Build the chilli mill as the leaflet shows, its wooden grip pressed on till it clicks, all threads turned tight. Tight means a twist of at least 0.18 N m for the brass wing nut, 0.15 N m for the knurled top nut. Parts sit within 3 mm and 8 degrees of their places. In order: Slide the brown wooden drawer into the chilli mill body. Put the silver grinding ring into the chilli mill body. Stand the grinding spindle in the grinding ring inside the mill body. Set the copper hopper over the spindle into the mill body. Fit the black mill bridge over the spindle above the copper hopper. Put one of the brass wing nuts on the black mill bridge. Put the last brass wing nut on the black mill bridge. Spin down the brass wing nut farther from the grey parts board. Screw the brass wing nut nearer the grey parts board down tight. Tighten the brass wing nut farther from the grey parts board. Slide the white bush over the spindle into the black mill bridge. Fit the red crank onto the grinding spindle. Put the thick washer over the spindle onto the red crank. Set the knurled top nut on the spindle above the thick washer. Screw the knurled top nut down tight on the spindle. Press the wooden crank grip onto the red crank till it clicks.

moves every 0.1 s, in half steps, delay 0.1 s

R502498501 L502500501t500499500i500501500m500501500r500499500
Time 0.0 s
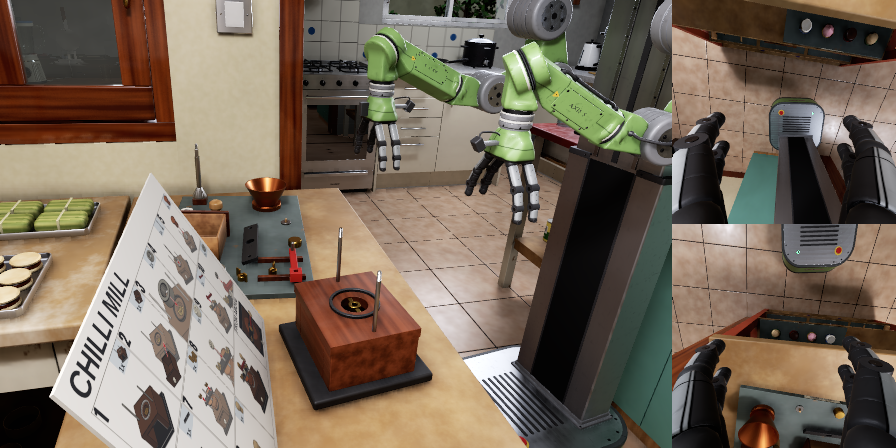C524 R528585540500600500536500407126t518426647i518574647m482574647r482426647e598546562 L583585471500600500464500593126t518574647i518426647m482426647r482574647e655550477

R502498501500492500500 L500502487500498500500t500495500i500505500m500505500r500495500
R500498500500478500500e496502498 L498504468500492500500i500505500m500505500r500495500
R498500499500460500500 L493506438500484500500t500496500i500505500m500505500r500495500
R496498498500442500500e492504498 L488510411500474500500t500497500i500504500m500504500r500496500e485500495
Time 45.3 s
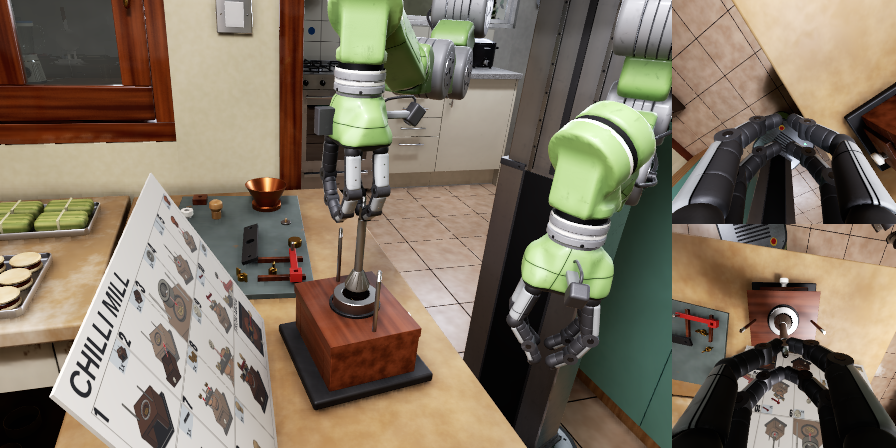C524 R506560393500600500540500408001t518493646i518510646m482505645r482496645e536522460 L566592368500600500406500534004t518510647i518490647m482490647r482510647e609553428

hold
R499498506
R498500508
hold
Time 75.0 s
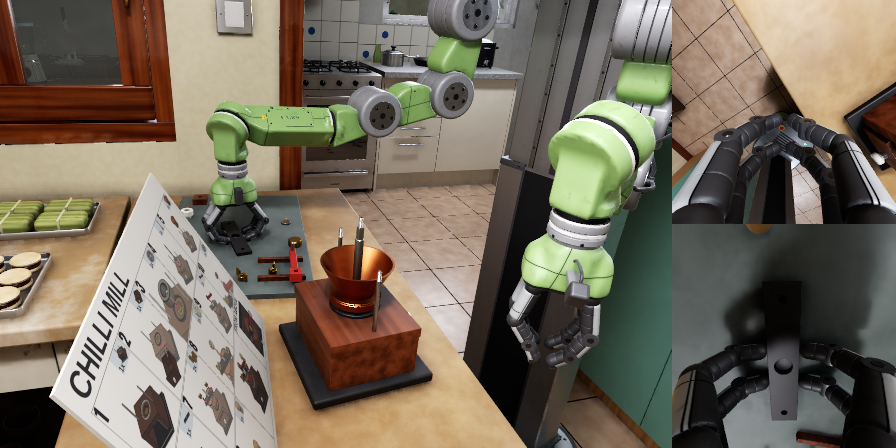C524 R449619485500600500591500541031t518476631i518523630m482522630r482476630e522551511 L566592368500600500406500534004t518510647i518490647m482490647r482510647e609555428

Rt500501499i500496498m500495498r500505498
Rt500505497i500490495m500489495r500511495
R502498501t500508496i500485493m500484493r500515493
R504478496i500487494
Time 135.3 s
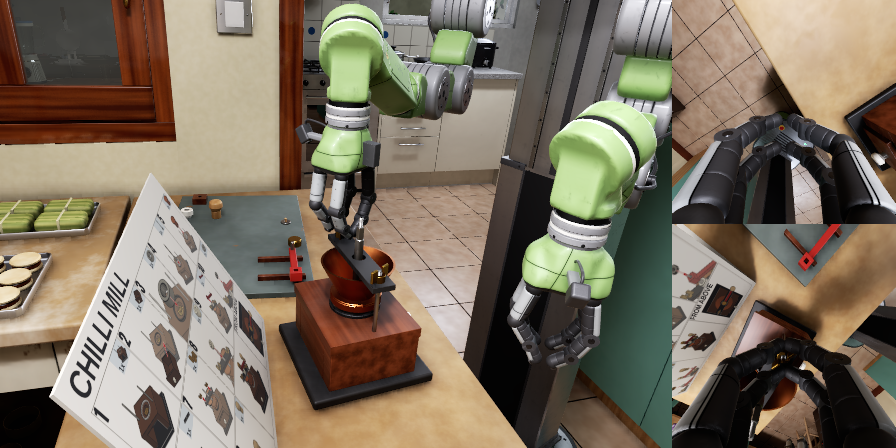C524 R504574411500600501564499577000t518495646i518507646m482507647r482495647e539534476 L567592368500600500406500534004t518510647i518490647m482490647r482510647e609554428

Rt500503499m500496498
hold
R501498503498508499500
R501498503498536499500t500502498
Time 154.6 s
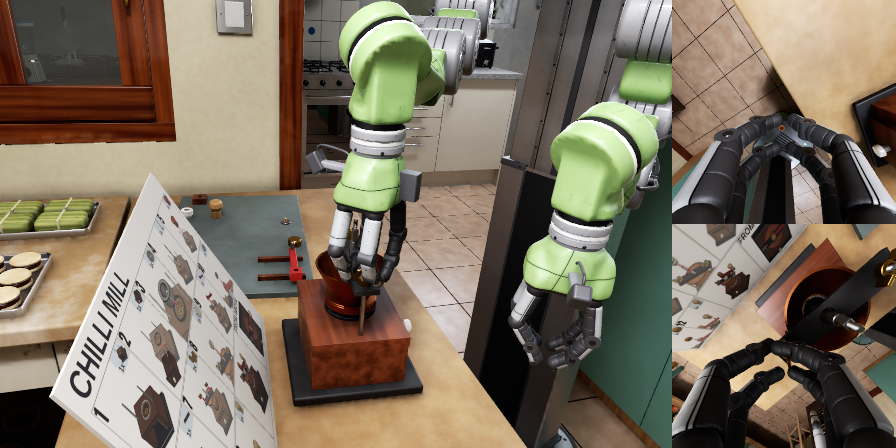C524 R511573376500600499552501585000t518484646i518494638m482511646r482492645e537518450 L567592368500600500406500533004t518510647i518490647m482490647r482510647e609554428

Rr500502500
Rm500492498r500503500
hold
Rm500492498r500502500
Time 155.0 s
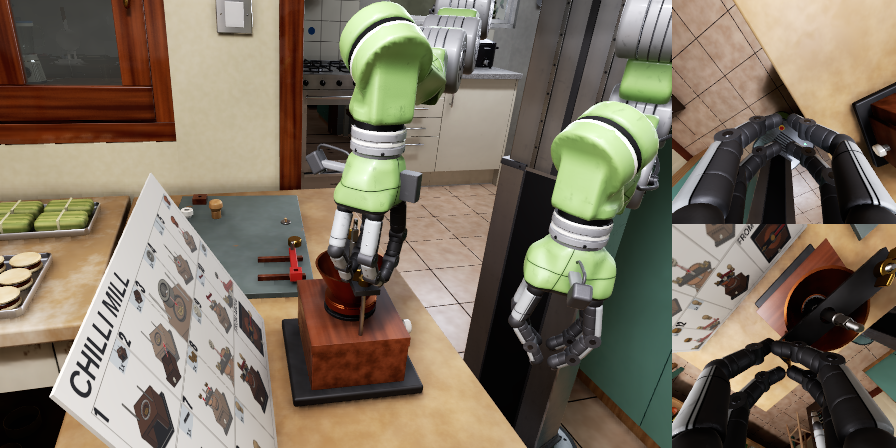C524 R511573377500600499552501585000t518484646i518494638m482509647r482495645e537518450 L567592368500600500406500533004t518510647i518490647m482490647r482510647e609554428

Rm500492498
Rr500502500
Rt500504498
hold
Rm500492497
hold
Ri500515508
Rm500491498r500503500
hold
Rr500502499
Rm500492497
hold
hold
Rr500503499
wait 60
R495510515r500502499
R495506515t500501499i500519508m500496497r500499499
R495500515t500497500i500525510m500502499r500494501
R495492515500498500500t500494500i500529510m500506499r500491501
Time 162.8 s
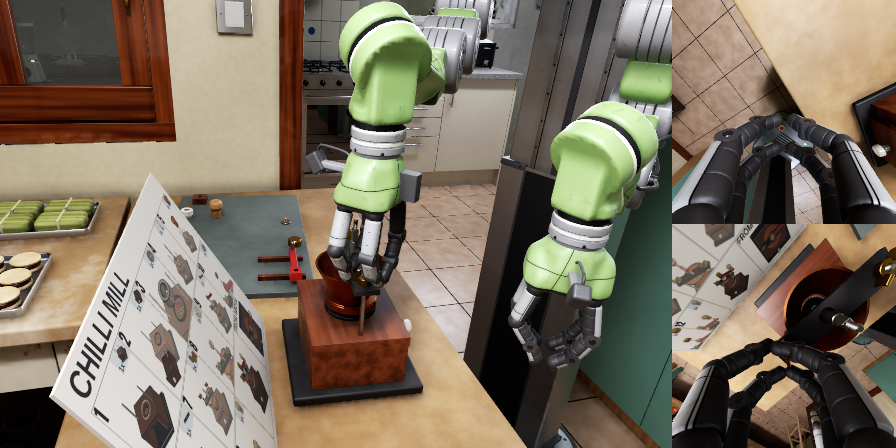C524 R511573377501600499552500585000t518483645i518494638m482509647r482494645e537518450 L567592368500600500406500533004t518510647i518490647m482490647r482510647e609554428

R495490515502484501500i500531510m500506499r500492501
R496494518502462501500t500499500i500529509m500504499
R500498513502432501500t500502500i500518505
R501492507500408500500t500503500i500501500m500500501
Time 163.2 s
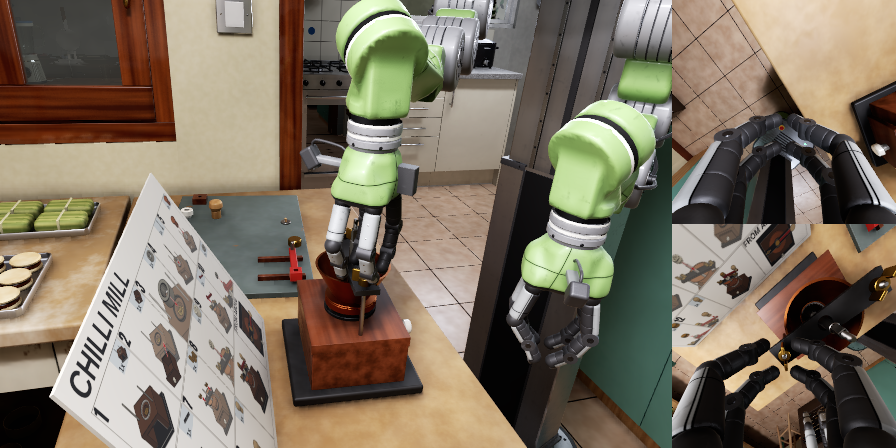C524 R510571379500600500536500593029t518478646i518523648m482515646r482486647e537517451 L566592369500600500406500534004t518510647i518490647m482490647r482510647e609554428

R502488505500392500500t500503501i500494499m500499500e503492504
R503490508500388500500t500503501i500493499m500499500e501496503
R502494510502394501500i500495499e502496501
R500496509502408501500t500502500i500496499e498492499
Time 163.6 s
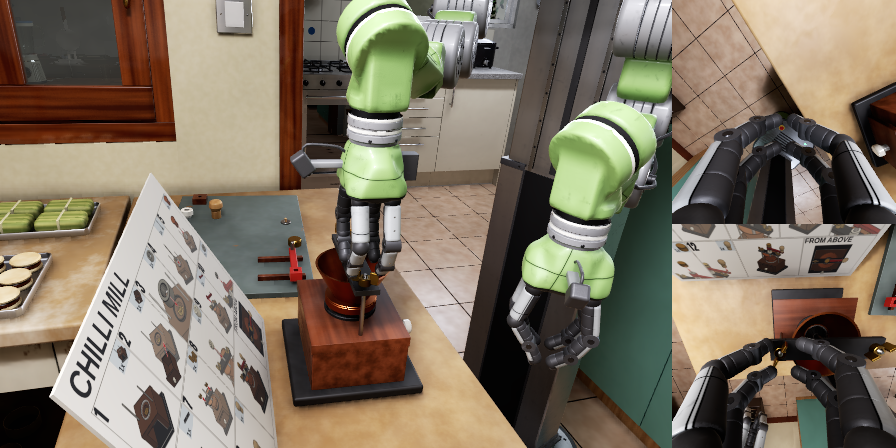C524 R510570379500600501463499593021t518482646i518519647m482515647r482483647e537516451 L567592368500600501406500533004t518510647i518490647m482490647r482510647e609553428

R501496507500430500500e500488500 Le499502497
R502498505498450499500t500501500i500498500
R500500504500474500500t500501500
hold
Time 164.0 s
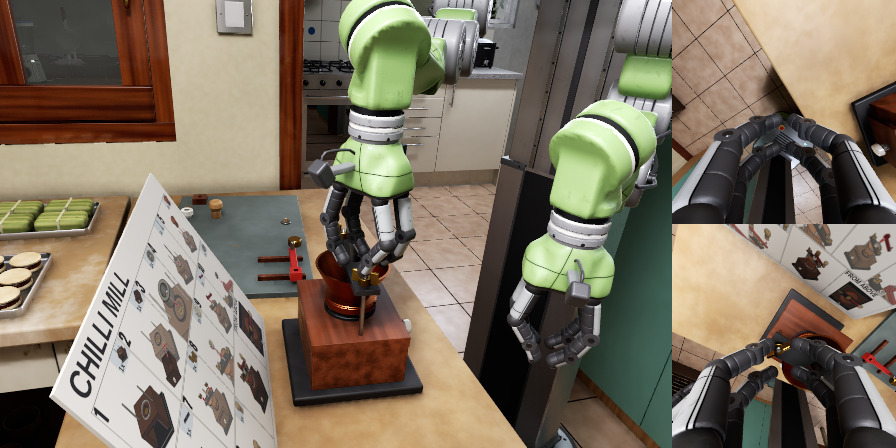C524 R510570379499600500425499567017t518484646i518516647m482515647r482485647e538514451 L566592368500600500406500534004t518510647i518490647m482490647r482510647e609553428

hold
Rt500501500i500499500
R503498504498498499500t500502500i500497500m500497500r500503500
R506500501498486499500t500504500i500495500m500495500r500505500
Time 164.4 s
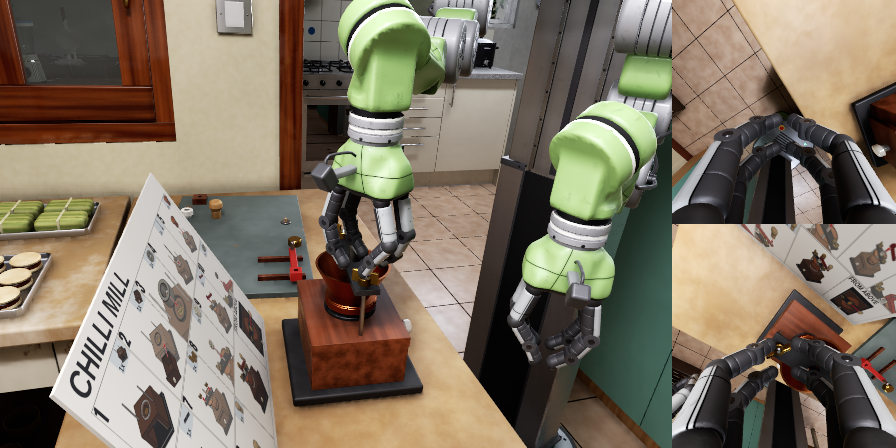C524 R510570379499600501425499566016t518484646i518516647m482515647r482485647e538514451 L567592368500600500406500533004t518510647i518490647m482490647r482510647e609553428

R508502497498474499500t500504500i500495500m500495500r500505500
R506506496498480499500t500504500i500495500m500495500r500505500
R503508499498492499500t500504500i500494500m500495500r500505500
R501510503t500504500i500494500m500495500r500505500
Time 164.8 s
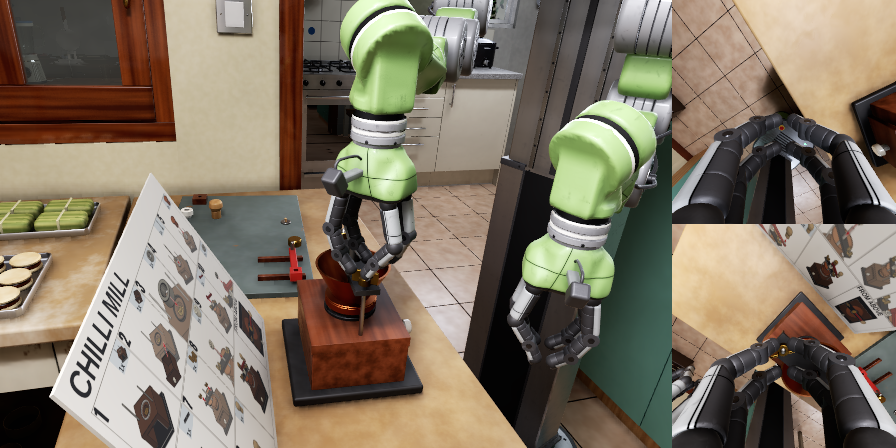C524 R511571378500600500417500556004t518490646i518510647m482509647r482491647e538514451 L567592368500600500406500534004t518510647i518490647m482490647r482510647e609553428

R502510505t500504500i500495500m500495500r500504500
R501510507t500504501
R502506505500504500500t500506497i500490495m500490495r500511495
R500504504500524500500t500509496i500486493m500486493r500515493
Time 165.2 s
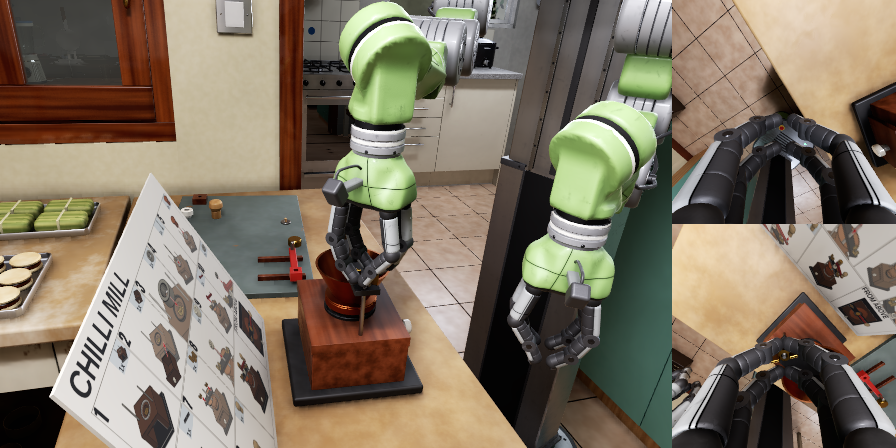C524 R511573378500600500417500555000t518493647i518506648m482507648r482493648e538515451 L566592368500600500406500534004t518510647i518490647m482490647r482510647e609553428

R501500503500548500500t500504498i500493497m500493497r500507497
R500498504500560500500r500507497
R502496505497562501500
R502500505498562499500t500504498m500494497r500506497
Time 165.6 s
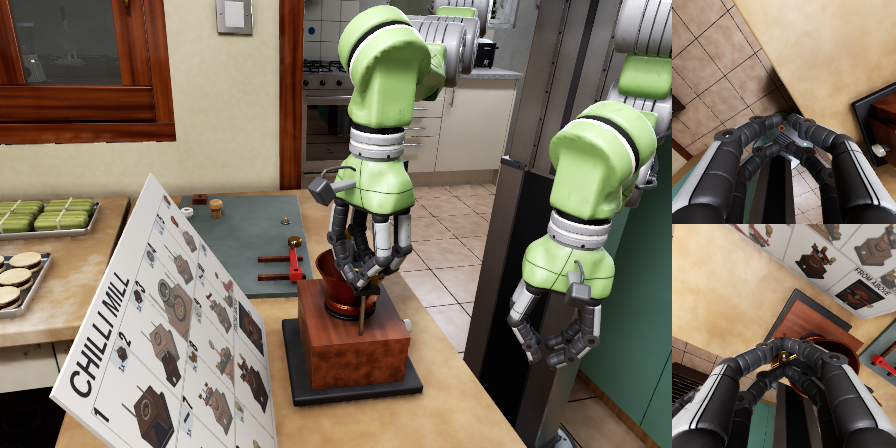C524 R511573378500600500439500580000t518493647i518506647m482506647r482494647e538517451 L567592368500600500406500534004t518510647i518490647m482490647r482510647e609553428

R502500505500562500500i500494497
R502498505500564500500t500504498
R504498506500564500500t500504498i500496498m500494497
R502498505500564500500r500505498
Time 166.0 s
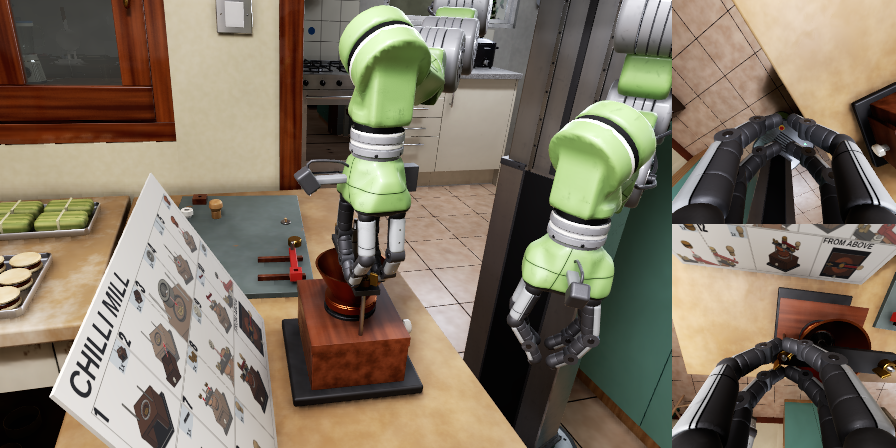C524 R511574378500600499474501596000t518493647i518504647m482507647r482495647e538518451 L566592368500600500406500534004t518510647i518490647m482490647r482510647e609553428

R502498505500564500500t500503498
R502498505500566500500r500504498
R502498505498562499500
R502498505500542500500i500497498m500495497
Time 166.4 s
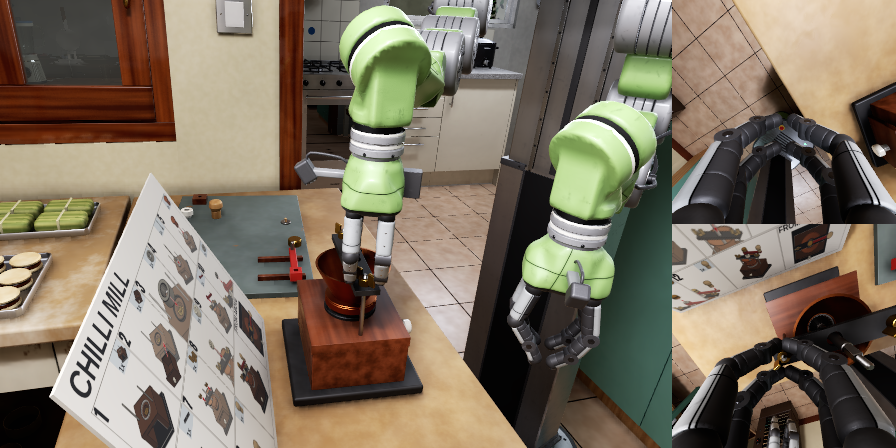C524 R511574378500600500523500597000t518492646i518504646m482507647r482494647e538519451 L566592368500600500406500534004t518510647i518490647m482490647r482510647e609553428

Rm500495498
hold
Rm500495498r500504498
R502498505497506501500
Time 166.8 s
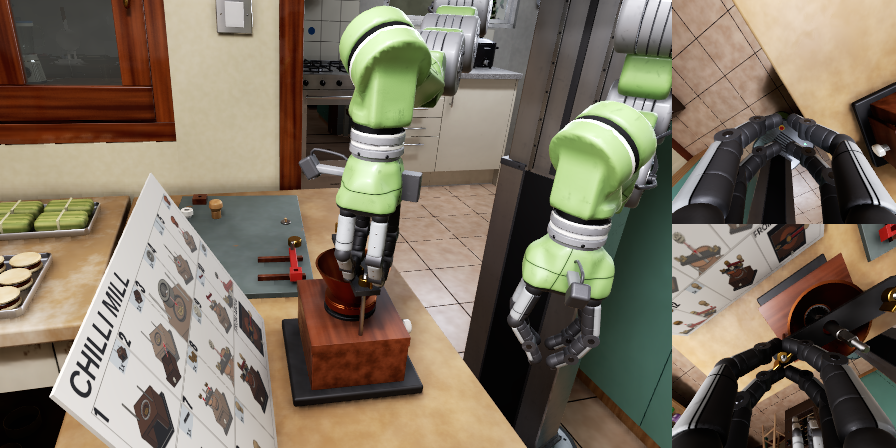C524 R511574378500600500534500594000t518492646i518505646m482507647r482494646e538519450 L566592368500600500406500534004t518510647i518490647m482490647r482510647e609553428

R502498505497528501500t500503499
R504498506500548500500m500495498
R502498505501540498500i500497499
Rt500502499
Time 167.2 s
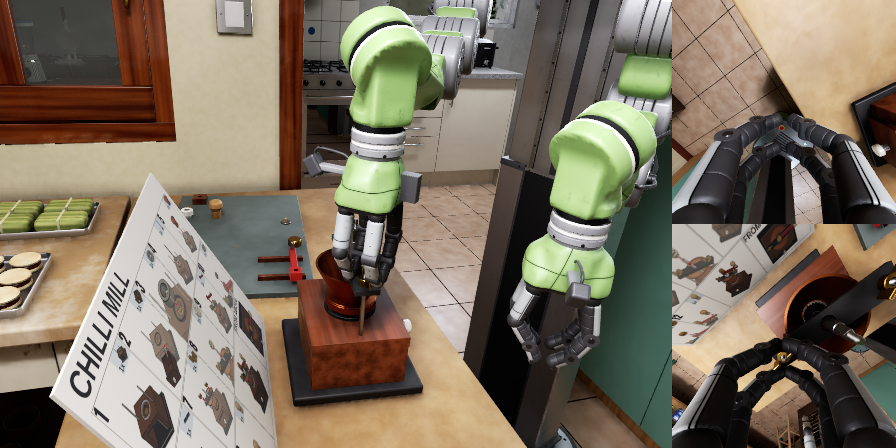C524 R511574378499600499552501585000t518492646i518504646m482507646r482494646e538520451 L566592368500600500406500533004t518510647i518490647m482490647r482510647e609553428

R502498505500506500500t500502498i500498499r500503498
Rm500496498
hold
R502496505498498499500
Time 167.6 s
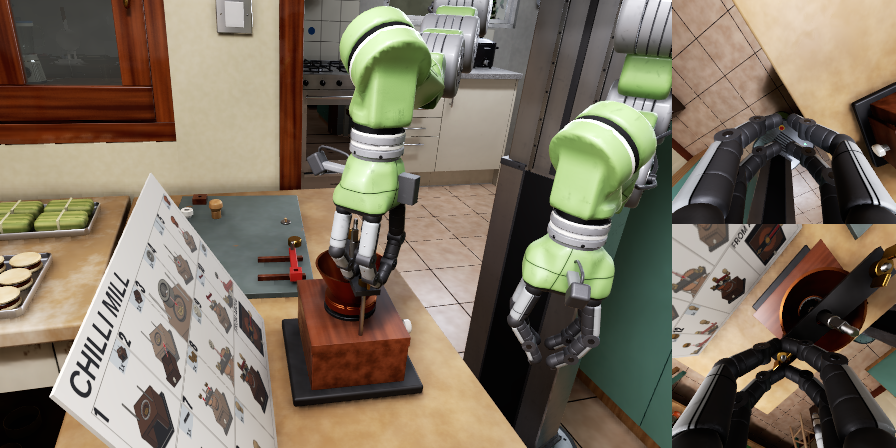C524 R511574378500600500555501584000t518491646i518504646m482507646r482494646e538519451 L567592368500600500406500534004t518510647i518490647m482490647r482510647e609553428

R502494505500476500500t500497500i500505500m500503499r500496500
R502492505500452500500t500486501i500517501m500515501r500484501
R502484505500446500500t500480501i500525501m500523501r500477501
R502474505500456500500i500523501r500479501
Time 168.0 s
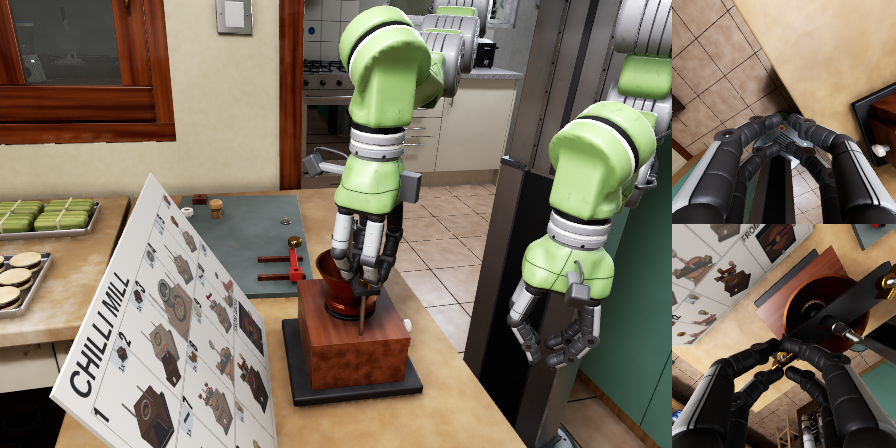C524 R511573378500600500540500592006t518486646i518508646m482511646r482490646e538519451 L566592368500600500406500534004t518510647i518490647m482490647r482510647e609553428

R501462507500474500500r500488500
R496448513t500498500i500504500m500503500r500497500
R478438540
R457438568500500500500t500501500i500498500m500499500r500502500
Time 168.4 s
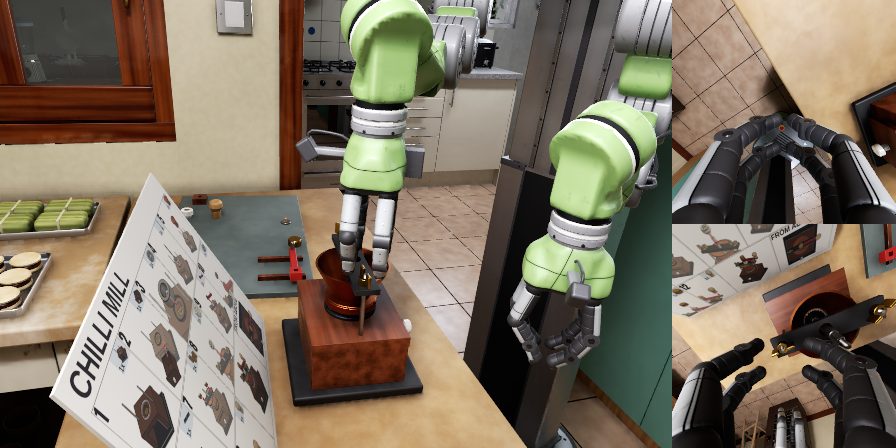C524 R510565379500600499519501598043t518471647i518530647m482529647r482470647e537516452 L567592368500600500406500534004t518510647i518490647m482490647r482510647e609553428

R439464595
R430498610500498500500
R426528617t500501500i500499500m500499500
R424538616503498499500
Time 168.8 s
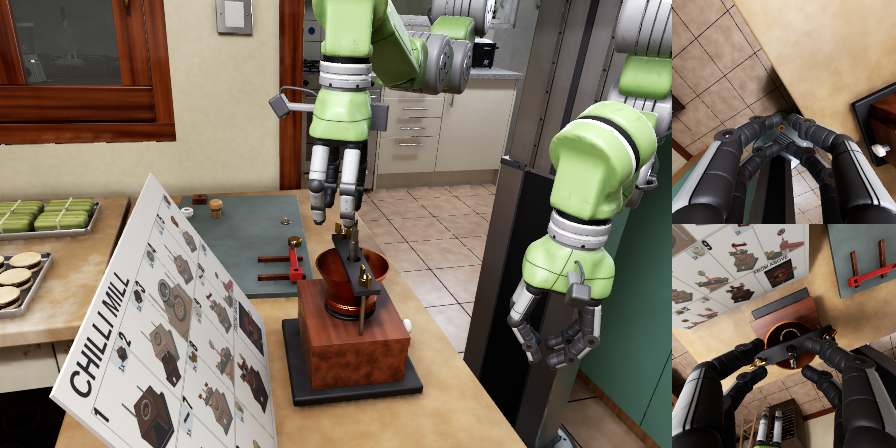C524 R498559398500600498518502598041t518472647i518528647m482528647r482472647e532524466 L566592368500600500406500534004t518510647i518490647m482490647r482510647e609553428

R425542615504496500500t500501500i500499500m500499500r500501500
R426542613
R426542613502498501500
R429542612500498500500
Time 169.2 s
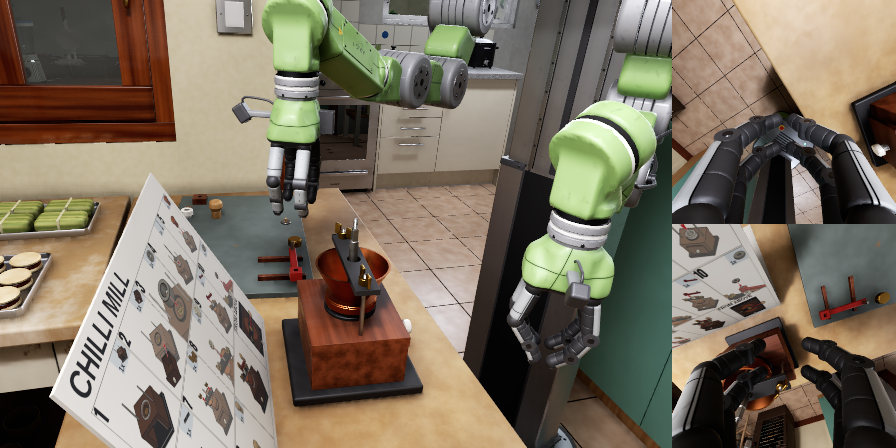C524 R482568421500600499516501599039t518473647i518527647m482528647r482472647e527532481 L566592368500600500406500533004t518510647i518490647m482490647r482510647e609553428

R428542614502496501500
R427540611502496501500
R427540611502496501500
R427542611
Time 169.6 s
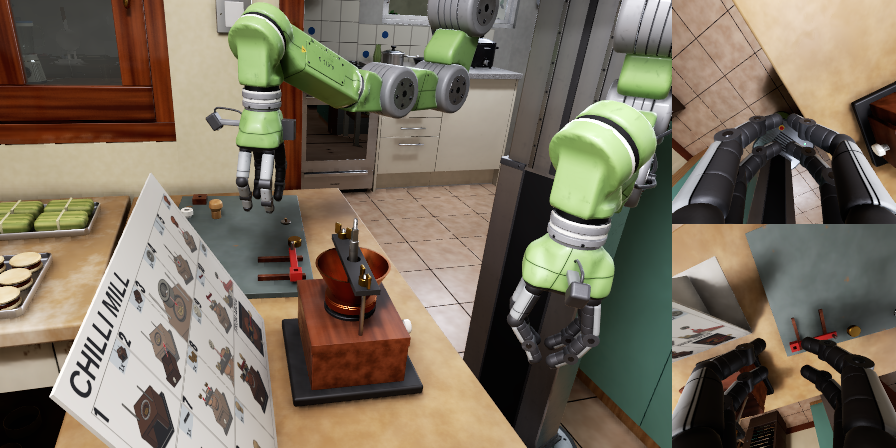C524 R467577443500600499513501599039t518473647i518527647m482527647r482473647e523538493 L566592368500600500406500533004t518510647i518490647m482490647r482510647e609554428

R430540610502498501500
R430540610500496500500
R430540610500496500500
R427540611502496501500
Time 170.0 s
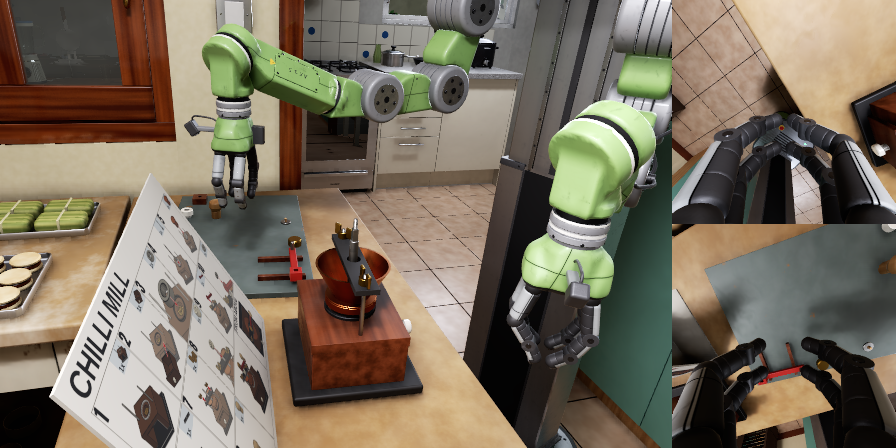C524 R452585466500600499511501599039t518473647i518527647m482527647r482473647e517542503 L566592368500600500406500533004t518510647i518490647m482490647r482510647e609554428

R428538609
R428540609502498501500
R429540608499498502500
R429540608499498502500
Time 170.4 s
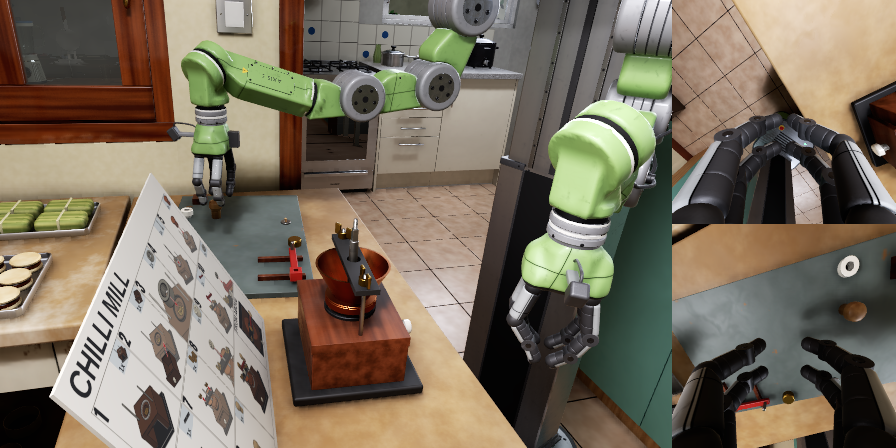C524 R437594489501600500509500600039t518473647i518527647m482527647r482473647e509542512 L566592368500600500406500533004t518510647i518490647m482490647r482510647e609554428

R433540603501498503500
R440538593501498503500
R459538565
R479534534
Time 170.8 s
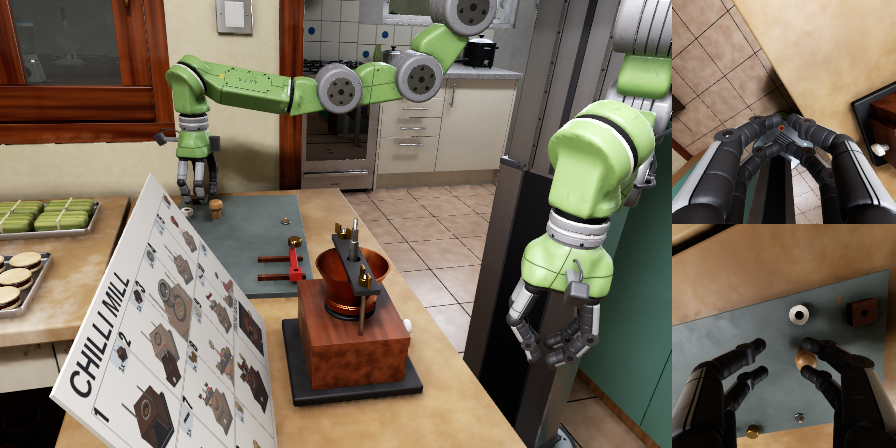C524 R425602507501600499508501600039t518473647i518527647m482527647r482473647e501540518 L566592369500600500406500533004t518510647i518490647m482490647r482510647e609554428

R495522511
hold
hold
hold
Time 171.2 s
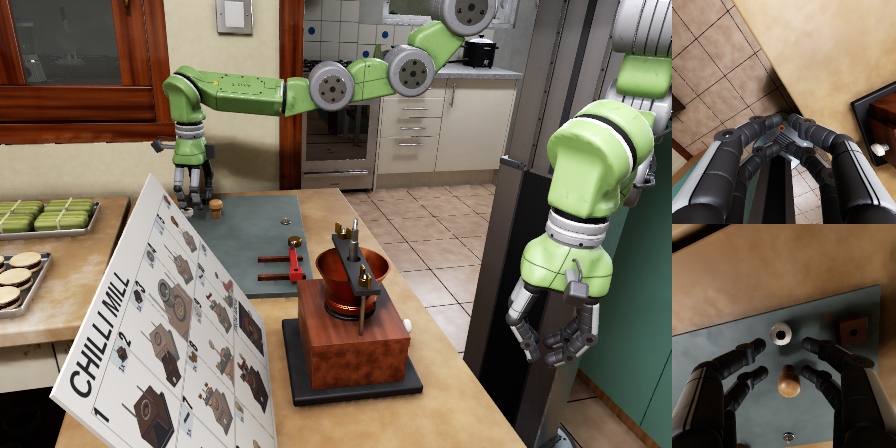C524 R422607512500600499508501600039t518473647i518527647m482527647r482473647e499540520 L566592369500600500406500534004t518510647i518490647m482490647r482510647e609554428

hold
R502498501
R503498499
R502498496
hold
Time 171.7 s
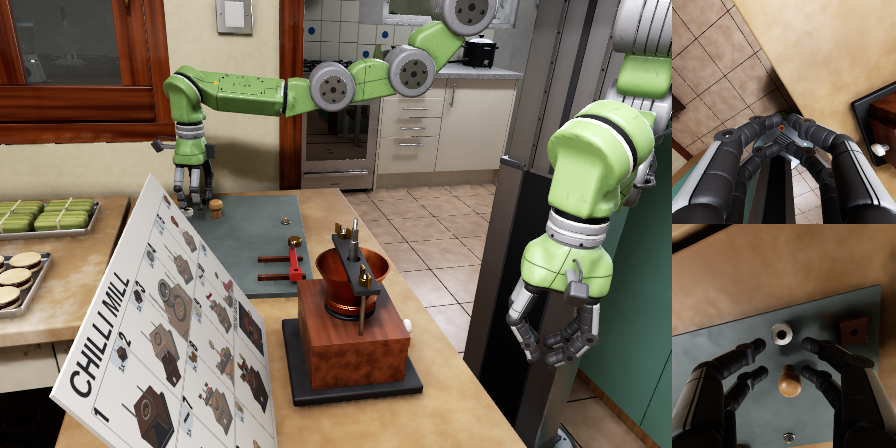C524 R422607511500600499508501600039t518473647i518527647m482527647r482473647e499540520 L566592369500600500406500534004t518510647i518490647m482490647r482510647e609554428

hold
hold
R499510502500498500500e492512498
R497520501e492512498
R499524502502498501500e492506498
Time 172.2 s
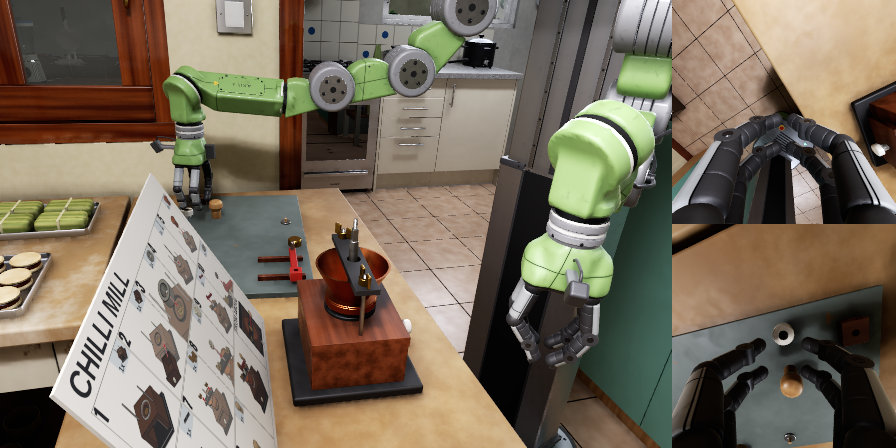C524 R421608511500600500507500600039t518473647i518527647m482527647r482473647e498541520 L566592368500600500406500534004t518510647i518490647m482490647r482510647e609554428

R499516502502498501500e495496497
R504514502
hold
hold
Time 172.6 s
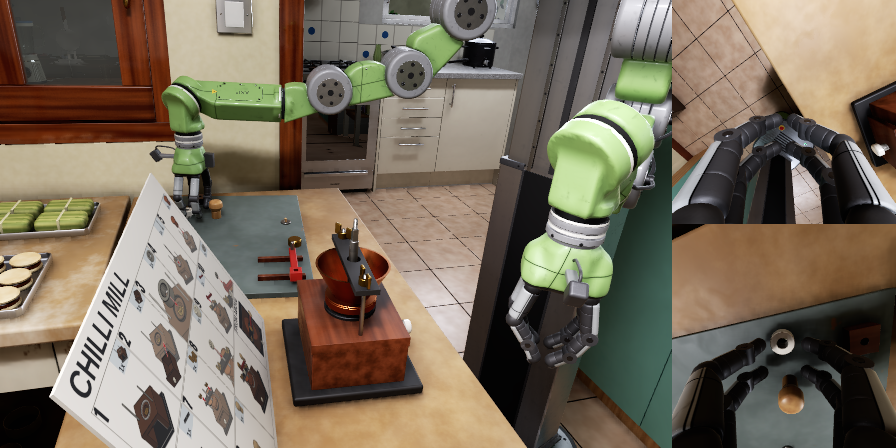C524 R421612511500600500506500600039t518473647i518527647m482527647r482473647e497542520 L566592369500600500406500534004t518510647i518490647m482490647r482510647e609554428

hold
R501498498t500503500i500497500m500497500r500503500
R501500498t500505500i500495500m500494500r500506500
Rt500505500i500495500
R504502500t500505500i500495500m500494500r500506500
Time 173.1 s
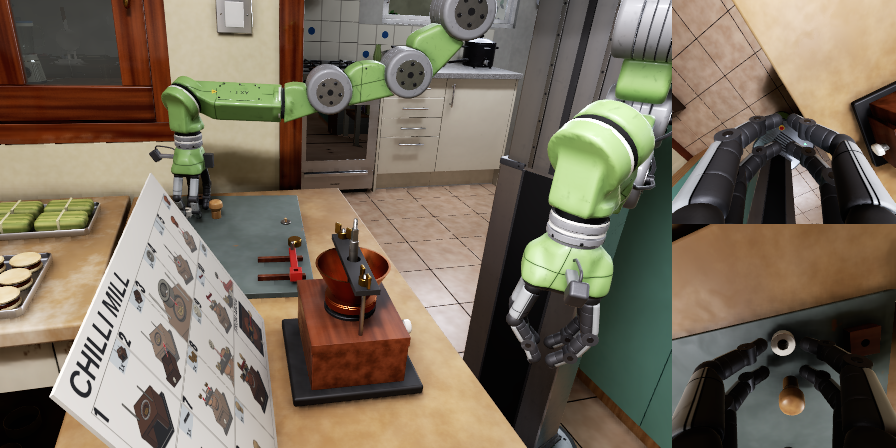C524 R420612511500600500506500600032t518476647i518524647m482524647r482476647e497542519 L566592369500600500406500534004t518510647i518490647m482490647r482510647e609554428

Rt500505500i500495500m500494500r500506500
R504500500499498502500t500505500i500495500m500494500r500506500
R502500501t500500499i500499500m500494500r500506500
R502500501500498500500t500499500m500494500r500506500
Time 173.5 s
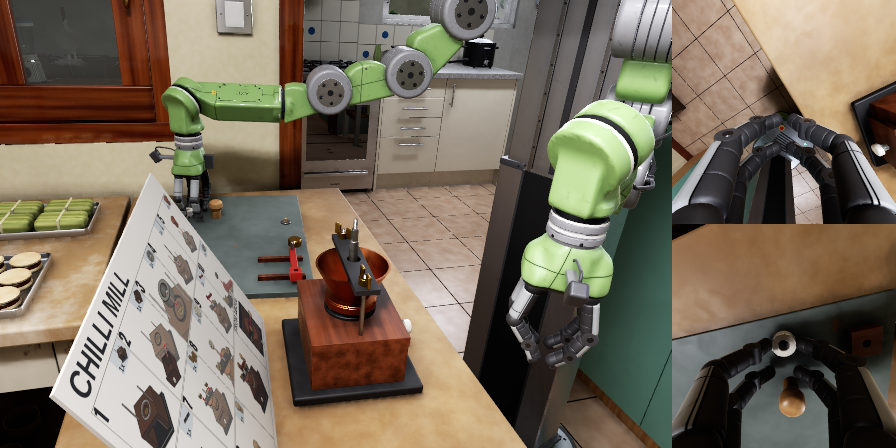C524 R421613511500600500505500600024t518481647i518521647m482517647r482483647e498542520 L566592369500600500406500534004t518510647i518490647m482490647r482510647e609554428

Rm500494500r500506500
R503498499500500500500m500494500r500506500
Rm500494500r500506500
Rm500494500r500506500
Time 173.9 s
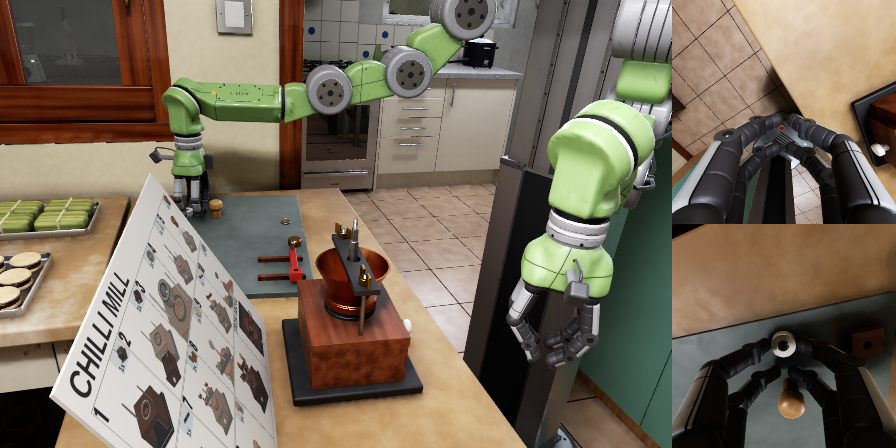C524 R420613511500600500505500600026t518479647i518521647m482510647r482490647e497542519 L566592369500600500406500534004t518510647i518490647m482490647r482510647e609554428

Rt500504499i500495499m500496498r500504498
Rt500510497i500487496m500490495r500510495
Rt500514495i500481493m500484491r500516491
Rt500514495i500480492m500483491r500517491
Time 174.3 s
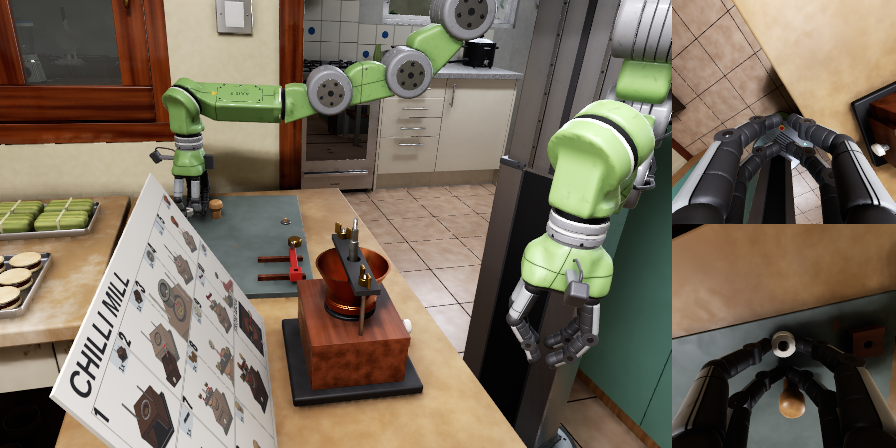C524 R420613511500600500505500600022t518481647i518519647m482506646r482494646e497542519 L566592369500600500406500534004t518510647i518490647m482490647r482510647e609554428

hold
hold
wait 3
R504498500
hold
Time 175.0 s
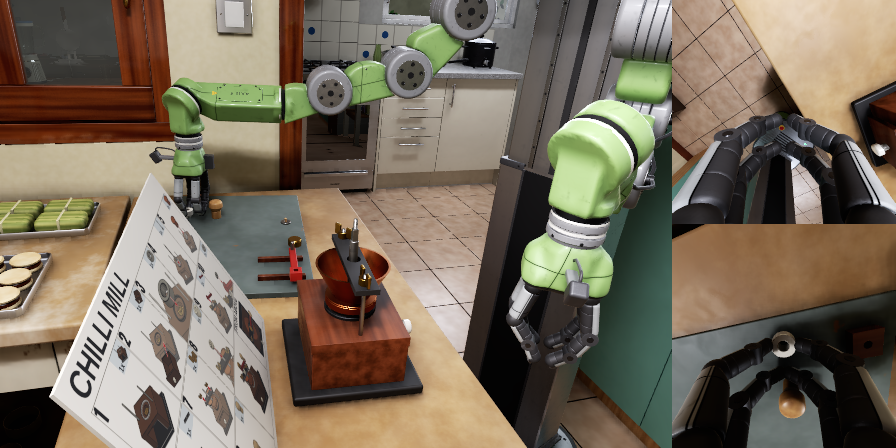C524 R421613511500600500505500600021t518482647i518519647m482505646r482495646e497542519 L566592369500600500406500534004t518510647i518490647m482490647r482510647e609554428

hold
hold
R504474497
R509450491
R525432463
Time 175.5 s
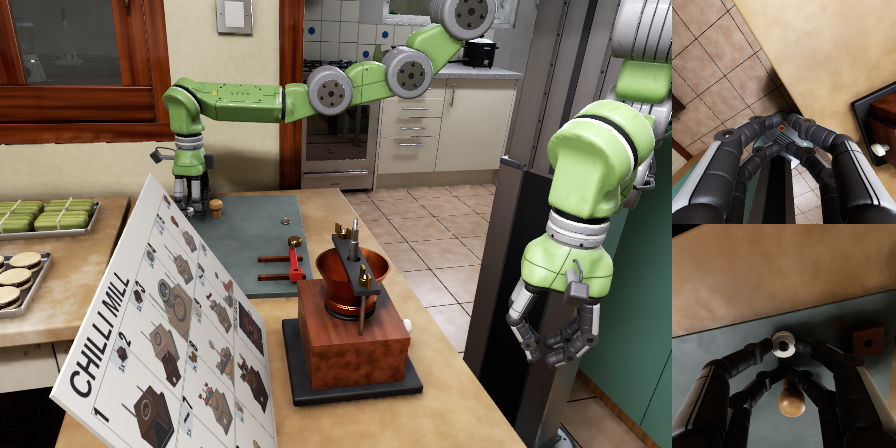C524 R421612511500600500505500600021t518482647i518519647m482505646r482495646e498542519 L566592369500600500406500534004t518510647i518490647m482490647r482510647e609554428

R545434433
R559438404
R569446389
R573452384
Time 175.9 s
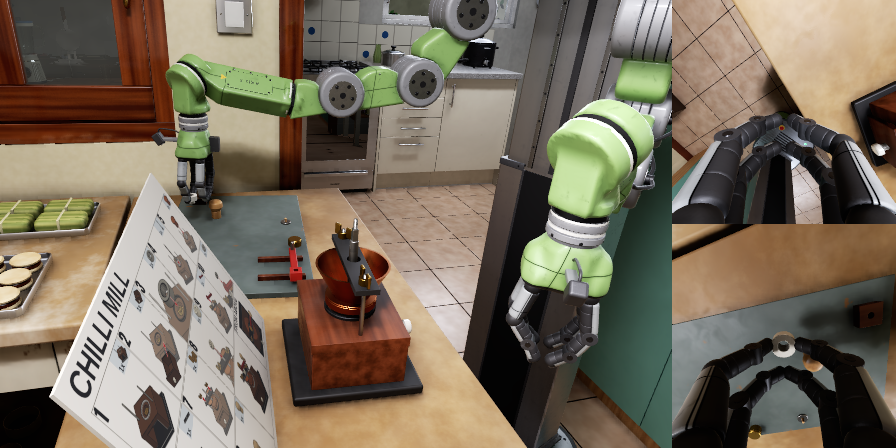C524 R429597496499600500505500600021t518482647i518519647m482505646r482495646e506543512 L566592369500600500406500533004t518510647i518490647m482490647r482510647e609554428

R574454387499502497500
R576456388
R578454389
R581454391
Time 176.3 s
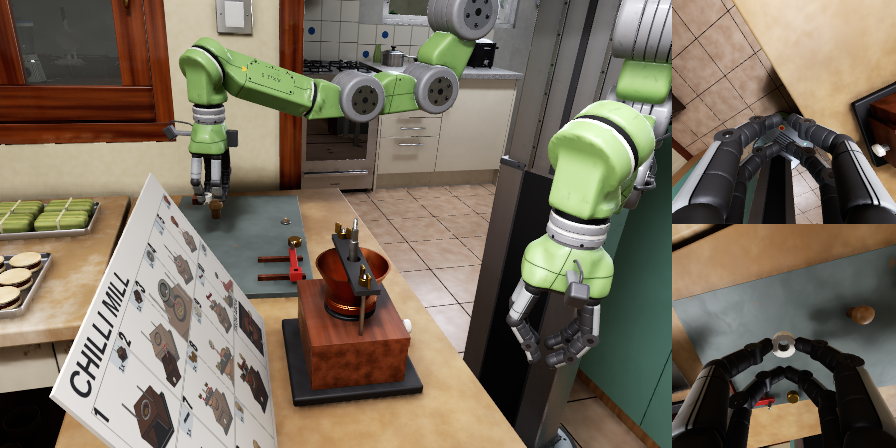C524 R444588473499600500506500600021t518482647i518519647m482505646r482495646e515542502 L566592368500600500406500534004t518510647i518490647m482490647r482510647e609554428

R582454393
R582454393
R583454396e530466453 Le499502497
R585454397
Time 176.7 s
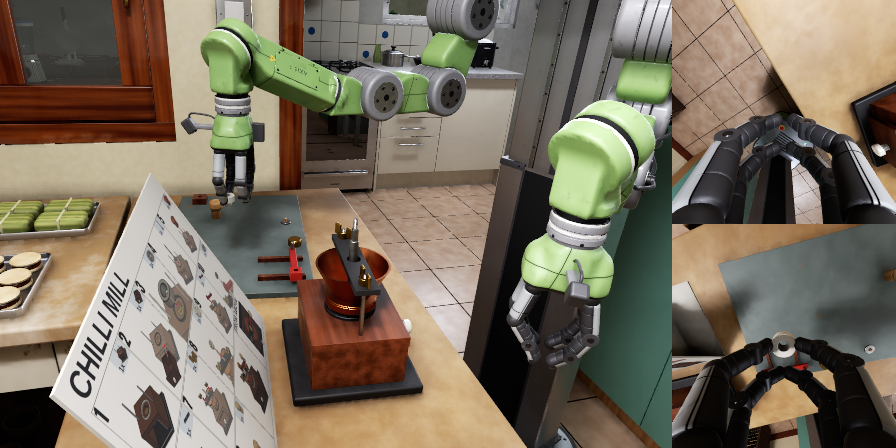C524 R460579450499600500506500600021t518482647i518519647m482505646r482495646e522537493 L566592368500600500406500534004t518510647i518490647m482490647r482510647e609554428

R586454400
R587456400
R588454403
R590454404
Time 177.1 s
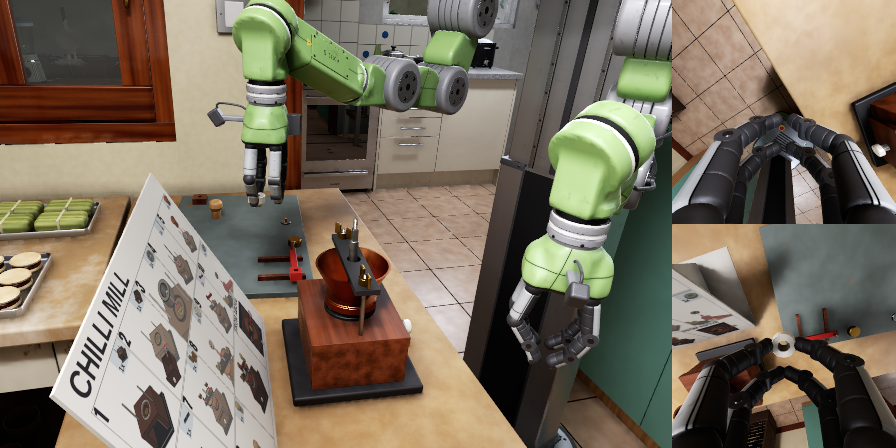C524 R476571432500600500506500600021t518482647i518519646m482505646r482495646e526532485 L566592368500600500406500534004t518510647i518490647m482490647r482510647e609554428

R591454407
R592454409
R592454409
R592456414
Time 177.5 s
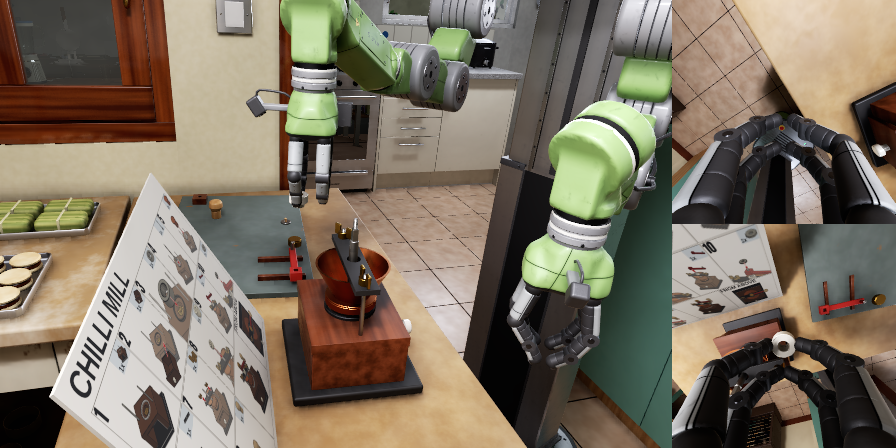C524 R497560409500600500506500600021t518482647i518519646m482505646r482495646e535522470 L566592368500600500406500534004t518510647i518490647m482490647r482510647e609554428

R585460424
R562480446
R539496466
R518504487
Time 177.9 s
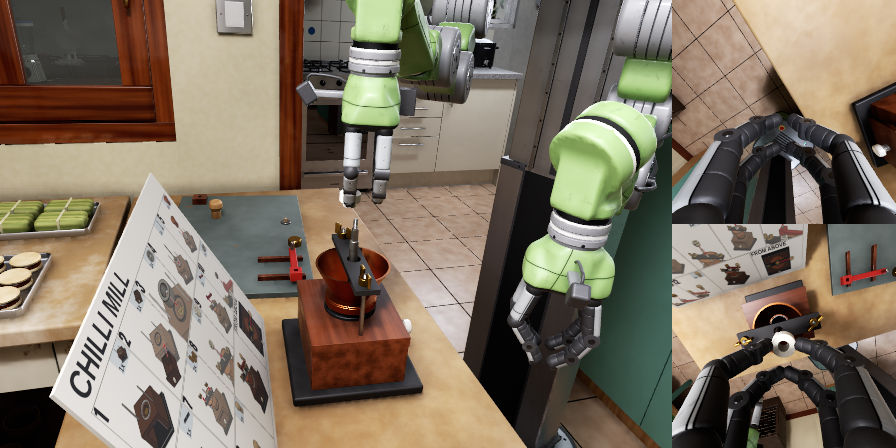C524 R511554395500600501506499600021t518482647i518519646m482505646r482495646e539517462 L567592368500600500406500534004t518510647i518490647m482490647r482510647e609554428

hold
hold
hold
hold
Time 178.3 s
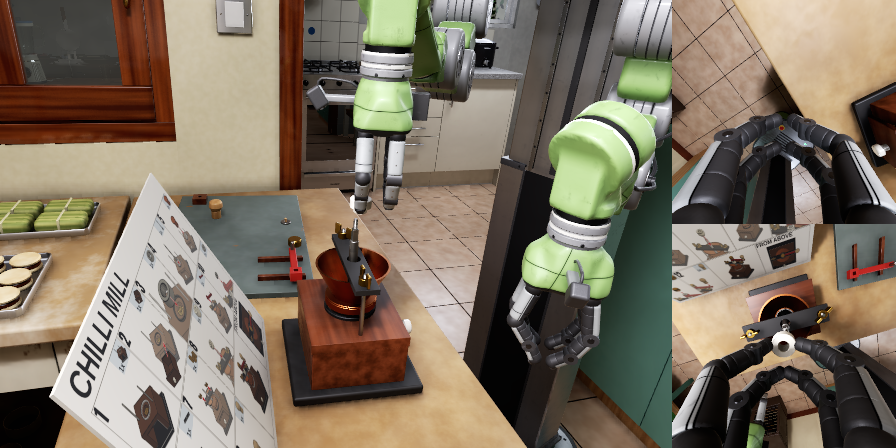C524 R513555393500600500506500600021t518482647i518519646m482505646r482495646e540518461 L566592368500600500406500534004t518510647i518490647m482490647r482510647e609554428

hold
R502500505
R499500506
hold
hold
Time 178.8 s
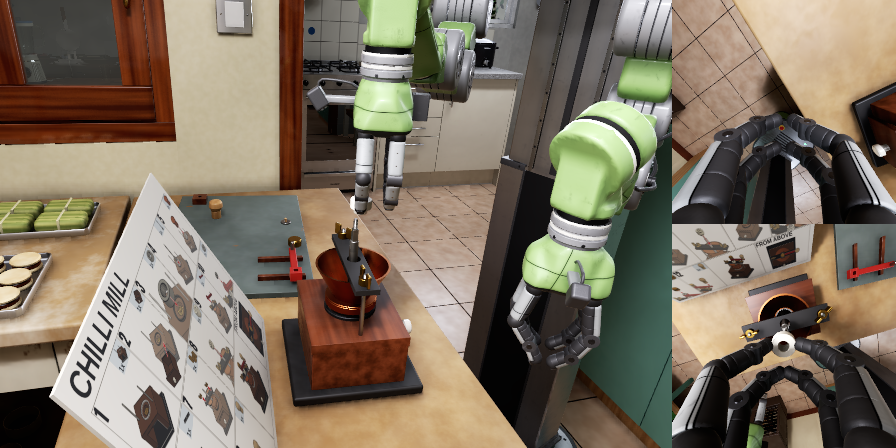C524 R513555393500600500506500600021t518482647i518519646m482505646r482495646e540518461 L567592368500600500406500533004t518510647i518490647m482490647r482510647e609554428

hold
hold
R499502506
R496504507
R496506507
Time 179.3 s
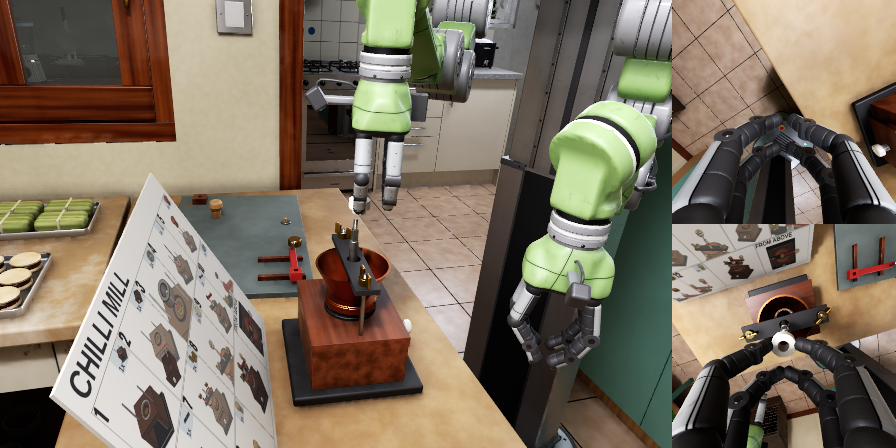C524 R513556393500600500506500600021t518482647i518519646m482505646r482495646e540518461 L567592368500600500406500534004t518510647i518490647m482490647r482510647e609554428

R496508507
R497510505
R500510504
R501510503
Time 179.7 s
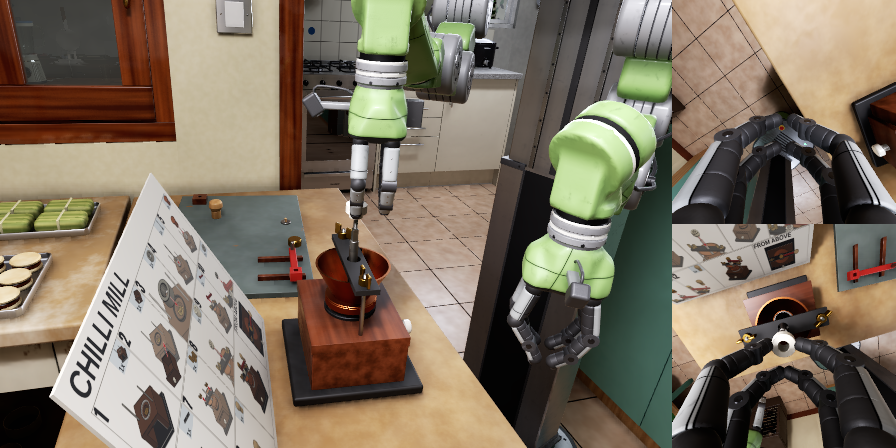C524 R512558394500600500506500600021t518482647i518519646m482505646r482495646e539520462 L566592368500600500406500534004t518510647i518490647m482490647r482510647e609554428

R501510503
R501510503
R500510504
R500510504
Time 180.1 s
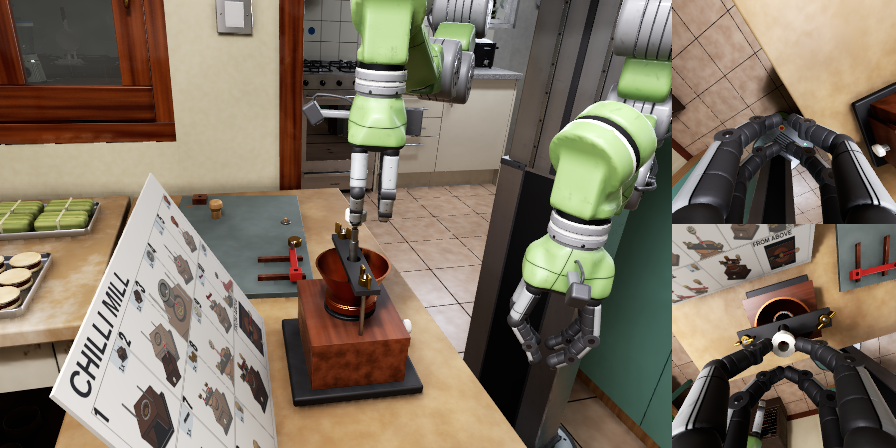C524 R512560394500600500506500600021t518482647i518519646m482505646r482495646e540522462 L567592368500600500406500533004t518510647i518490647m482490647r482510647e609554428

R500510504
R503510504
R503510504
R501510503
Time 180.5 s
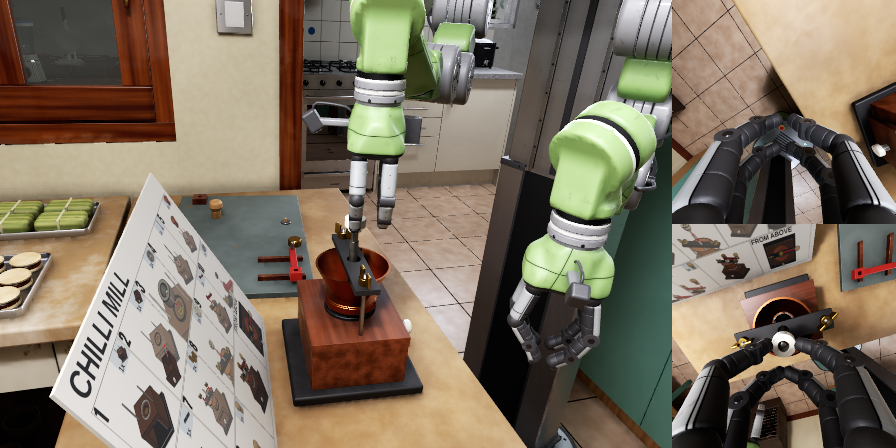C524 R512563394500600500506500600021t518482647i518519646m482505646r482495646e540524462 L566592368500600500406500534004t518510647i518490647m482490647r482510647e609554428

R500510504
R500510504
R500510504
R501510503
